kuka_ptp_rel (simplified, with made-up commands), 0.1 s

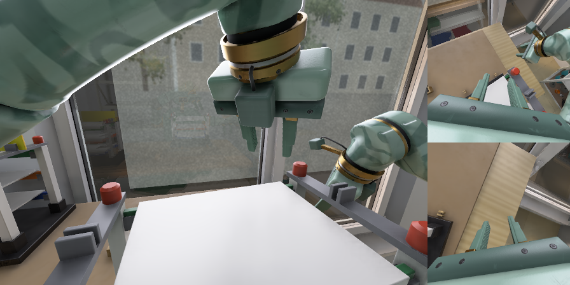R joints 103 69 -56 116 -140 124 144, 541 -351 129, 42 0 -91, 54 -81 25, 40. L joints 140 -4 -63 82 130 -117 91, 459 -139 316, 43 -38 -82, -65 -76 0, 40. Torso joints 151. Base. Head -10 15. Camera 250 -16 380, 95 -17 -26, -18 -98 0

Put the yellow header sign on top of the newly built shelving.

L: PTP_REL {A1 -0.29, A2 1.04, A3 -0.08, A4 1.37, A5 0.20, A6 0.10, A7 0.26}
